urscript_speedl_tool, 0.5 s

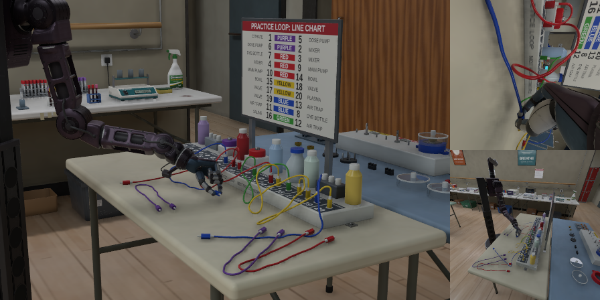R -25 495 1635, 39 64 -66, 88 -6 47, 2, tips 12 28 104, 13 48 105, 5 37 54, -8 34 49, -18 34 44. Base. Camera 526, 0 22 97, 100 0 0

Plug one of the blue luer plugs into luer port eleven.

speedl(in_tool([-0.141, -0.003, -0.191, 0.04, 0.21, 0.39]), a=5)
rq_move(255)
set_thumb([0.000, 0.012, -0.005])
set_index([0.002, -0.011, -0.004])
set_middle([0.000, 0.002, -0.002])
set_ring([0.000, 0.002, -0.002])
set_little([0.000, 0.000, 0.000])
set_base([0.000, 0.000, 0.000])
